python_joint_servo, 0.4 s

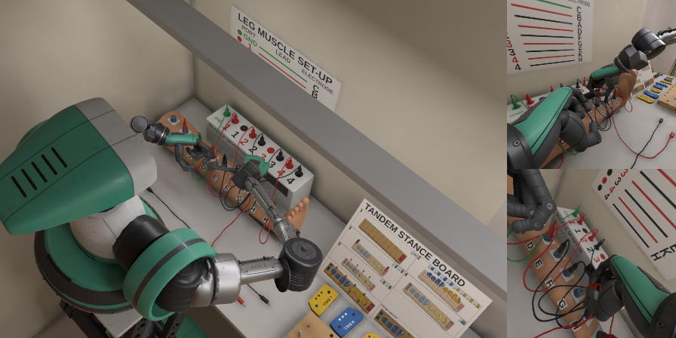R joints 70 30 -95 98 35 -51 58, 485 23 980, 7 3 -100, 87 49 7, 1, tips 18 34 107, 19 55 110, 7 45 63, -11 43 56, -22 42 51. L joints -13 22 5 118 75 -63 -10, 382 134 1027, -6 -69 -72, -91 33 -24, 12, tips 17 -28 107, 17 -66 107, 7 -44 74, -10 -40 66, -22 -39 59. Torso joints 418. Base. Camera -264 -632 2420, 44 38 -81, 71 -70 6
right.servo_j([1.216, 0.520, -1.661, 1.715, 0.604, -0.882, 1.010])
right.gripper.move(0.001)
right.move_thumb(0.018, 0.034, 0.107)
right.move_index(0.019, 0.055, 0.110)
right.move_middle(0.007, 0.045, 0.063)
right.move_ring(-0.011, 0.043, 0.056)
right.move_little(-0.022, 0.042, 0.051)
left.servo_j([-0.219, 0.392, 0.092, 2.056, 1.305, -1.104, -0.181])
left.gripper.move(0.012)
left.move_thumb(0.017, -0.028, 0.107)
left.move_index(0.017, -0.066, 0.107)
left.move_middle(0.007, -0.044, 0.074)
left.move_ring(-0.010, -0.040, 0.066)
left.move_little(-0.022, -0.039, 0.059)
torso.move(0.418)
base.move(0.000, 0.000, 0.000)

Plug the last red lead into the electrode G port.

right.servo_j([1.198, 0.513, -1.664, 1.691, 0.598, -0.860, 1.008])
right.gripper.move(0.000)
right.move_thumb(0.021, 0.060, 0.089)
right.move_index(0.025, 0.030, 0.089)
left.move_index(0.017, -0.067, 0.107)
left.move_little(-0.021, -0.039, 0.059)
